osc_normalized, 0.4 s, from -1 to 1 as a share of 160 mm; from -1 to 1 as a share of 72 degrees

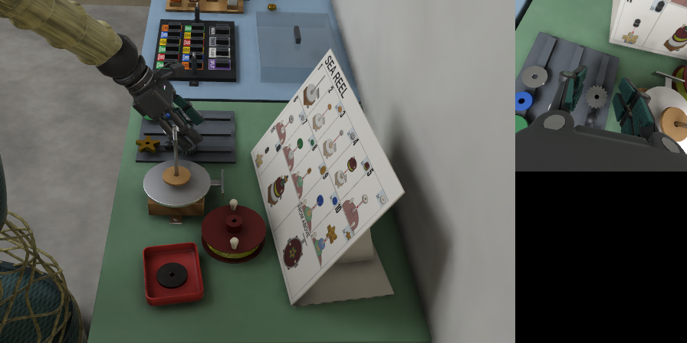R 572 221 66, 59 17 -79, 29 -96 1, 56. Camera 926 -758 881, -15 73 -67, 97 25 6

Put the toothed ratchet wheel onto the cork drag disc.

[0.003, -0.001, -0.097, 0.000, 0.000, 0.000, 0.00]
